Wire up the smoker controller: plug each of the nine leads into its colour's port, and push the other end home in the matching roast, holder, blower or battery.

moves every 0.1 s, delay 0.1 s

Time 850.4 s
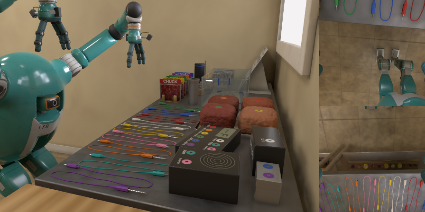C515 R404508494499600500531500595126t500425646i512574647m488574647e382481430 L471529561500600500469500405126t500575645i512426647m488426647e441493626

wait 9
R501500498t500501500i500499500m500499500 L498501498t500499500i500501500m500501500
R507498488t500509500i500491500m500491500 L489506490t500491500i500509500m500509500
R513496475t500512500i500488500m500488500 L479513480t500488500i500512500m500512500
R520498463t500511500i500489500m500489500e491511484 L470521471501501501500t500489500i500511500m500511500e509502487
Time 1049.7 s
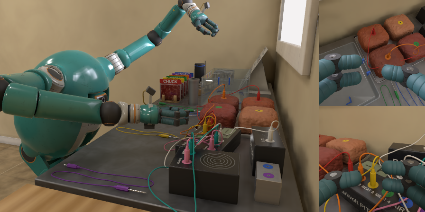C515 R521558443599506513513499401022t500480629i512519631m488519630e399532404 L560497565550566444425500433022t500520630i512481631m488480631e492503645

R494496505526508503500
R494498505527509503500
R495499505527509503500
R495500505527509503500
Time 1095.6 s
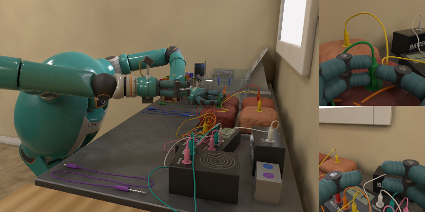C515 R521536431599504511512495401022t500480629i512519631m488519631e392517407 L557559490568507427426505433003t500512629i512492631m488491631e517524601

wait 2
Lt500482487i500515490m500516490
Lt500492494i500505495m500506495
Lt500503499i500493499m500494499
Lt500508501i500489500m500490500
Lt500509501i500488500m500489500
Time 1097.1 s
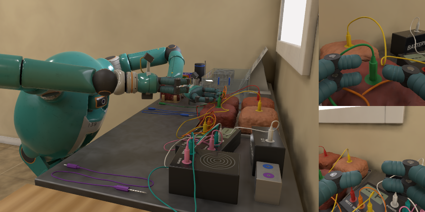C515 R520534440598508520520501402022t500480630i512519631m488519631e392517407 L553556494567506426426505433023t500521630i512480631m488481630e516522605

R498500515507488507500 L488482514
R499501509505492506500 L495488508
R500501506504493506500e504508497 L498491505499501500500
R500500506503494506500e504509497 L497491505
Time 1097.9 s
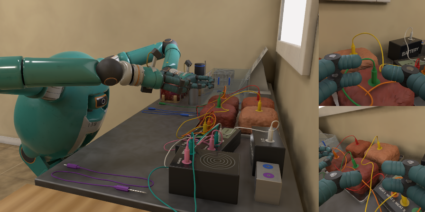C515 R519535449586522546541522412022t500480629i512519631m488519631e395520406 L547545502566506425425504434022t500520630i512480631m488481630e512515616

R499499518507486522500 L502464528493516501500
R499500519506487526500 L504463531493520501500
R500500516504491524500 L505470528496520501500
R500500511501495519500 L505480521500516501500
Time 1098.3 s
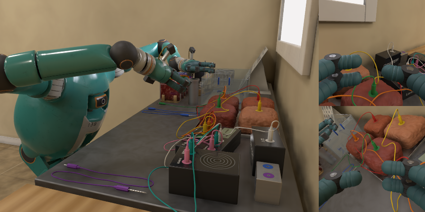C515 R518535457565542563545545423022t500480629i512519631m488519631e405520406 L548529514546498411411497454022t500520630i512480631m488481630e504516635

R499501508500497515500e519492505 L503486514503512500500
R499501508499498513500 L503488511504510500500
R500500508499498512500 L504488512505510500500e502527506
R500500512498499518500 L506483519510510501500e499513505
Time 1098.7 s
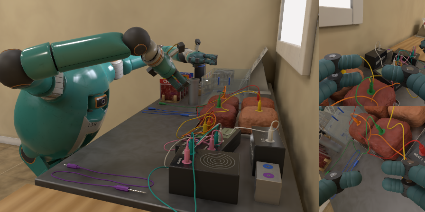C515 R518536461551556565537554425022t500480629i512519631m488519631e414518409 L549523520528503404404498471022t500520630i512480631m488481630e500524644

R500500516496501525500 L508476525518508502500e497487500
R500500519493504527500 L505471528522502502500
R499500520490506527500 L505473529523494504500
R499501520488509525500 L506475531521488505500
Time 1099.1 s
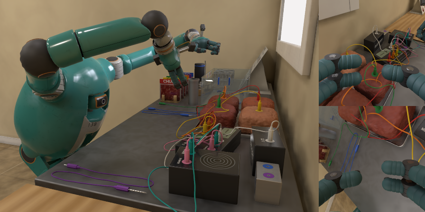C515 R517536467532573561517558421022t500480629i512519631m488519631e428512414 L552514530521525405402501479022t500520630i512480631m488481630e499521645

R499501521487512523500 L508476532519484506500
R499502522485514521500 L508478534516481507500
R499502524483515519500 L508478535513480507500
R498502527482516516500e524475537 L509480538510481506500
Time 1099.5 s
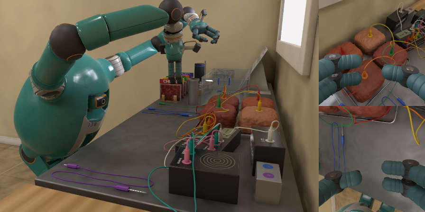C515 R516537477509593536480538409022t500480629i512519631m488519631e442503426 L555503547538555426411501454022t500520630i512480631m488481630e496511643

R497503531482517514500 L510485539508483505500
R496504540485515510500 L509491535505487504500
R495506551489510506500 L508497529503491503500
R493507560494505503500 L505499518
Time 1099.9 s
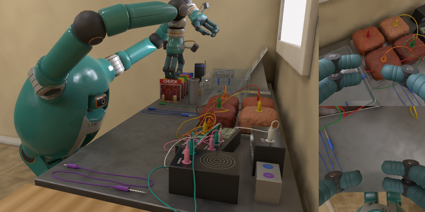C515 R514538492497599511455509411022t500480629i512519631m488519631e452493443 L560498563549565442424500435022t500520630i512480631m488481630e494506643

R491508565e514491536 L501500507501499500500
R491509566
R491508567
R491508567
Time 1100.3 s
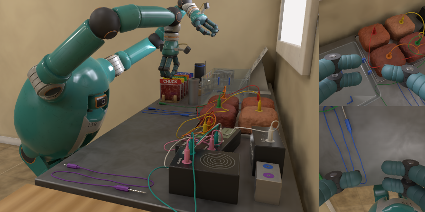C515 R511542516496600507453505412022t500480629i512519631m488519631e459490460 L560498567550566444425500434022t500520630i512480631m488481630e493506644

R491509567
R492510567e509501551
R492510566501501500500e506503554
R492511563e504508553
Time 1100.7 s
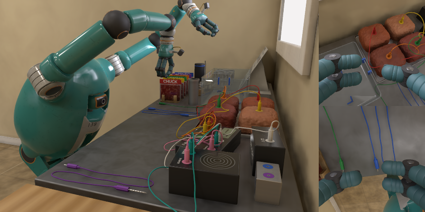C515 R506546550496600508453505412022t500480629i512519631m488519631e464490482 L560497567550566444425500434022t500520630i512480631m488481630e493506644

R492512558e502512550
R494514546e501512541
R496517532e500510528
R498512517
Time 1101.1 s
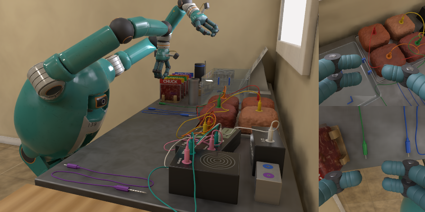C515 R503552573496600508452505412022t500480629i512519631m488519631e465494504 L560497567550566444425500434022t500520630i512480631m488481630e493506644

hold
hold
R501500499
hold
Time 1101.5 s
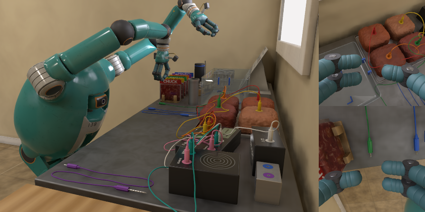C515 R503554576497600508452506412022t500480629i512519631m488519631e465496507 L560498566550566444425500434022t500520630i512480631m488481630e493506644

R500506500
R500522501500499500500
R501536502
R501542503501499500500
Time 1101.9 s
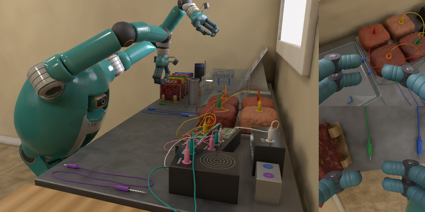C515 R503561576497600508453506412022t500480629i512519631m488519631e466497507 L560498567550566444425500434022t500520630i512480631m488481630e493506644

R502541504
R501536504
R500527503
R501513502
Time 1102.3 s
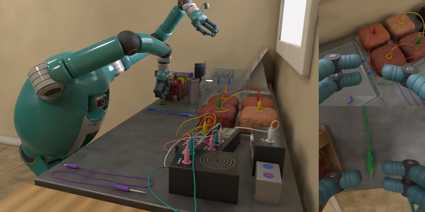C515 R503577578497600509454506412022t500480629i512519631m488519631e470505507 L560498567550566444425500434022t500520630i512480631m488481630e493506644

R500503501
hold
hold
R500501500
R500503500
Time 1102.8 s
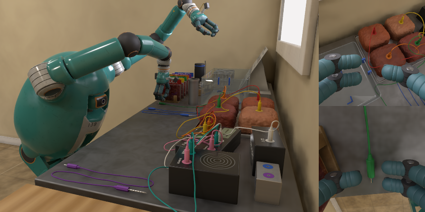C515 R503579578497600509453507412022t500480629i512519631m488519631e470507508 L560498567550566444425500434022t500520630i512480631m488481630e493506644

R500505500
R499505500
R499506499
R499506499
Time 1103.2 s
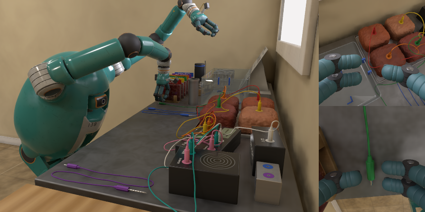C515 R503581578497600509454507412022t500480629i512519631m488519631e470508508 L560498567550566444425500434022t500520630i512480631m488481630e493506644

R500505500
R500505500
R500505500
R500505500
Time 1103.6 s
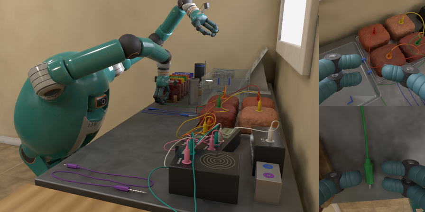C515 R503583578497600509454507412022t500480629i512519631m488519631e471509507 L560498567550566444425500434022t500520630i512480631m488481630e493506644

R500505500
R500504500
R500504500
R500504500
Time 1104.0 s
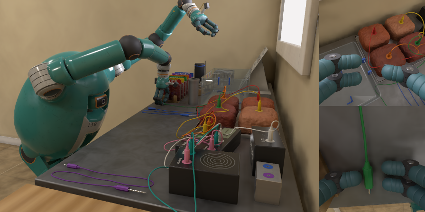C515 R503586578497600509454507412022t500480629i512519631m488519631e471510507 L560498567550566444425500434022t500520630i512480631m488481630e493506644

R500504500
R500505500
R500500500
hold
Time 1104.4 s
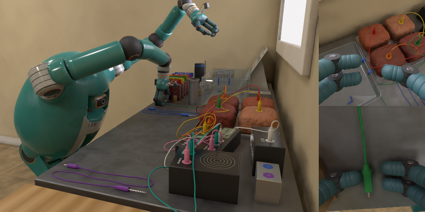C515 R503587578497600509453506412022t500480629i512518629m488519631e472511508 L560498566550566444425500434022t500520630i512480631m488481630e493506644

Ri500501501
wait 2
Ri500501501
Rt500502500i500498501m500497500
R500500500501499500500t500505500i500496501m500495500
R499501501501498500500i500495500m500495500
